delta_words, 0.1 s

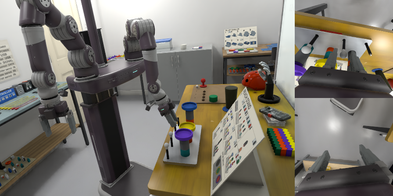R -405 383 712, 0 100 -1, 100 0 1, 94. L 72 530 939, 36 93 -9, 30 -3 95, 40. Base. Camera 1364, -5 37 93, 99 13 0

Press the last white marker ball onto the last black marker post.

R right 0 L left 2 up 16 away 2 B500500500
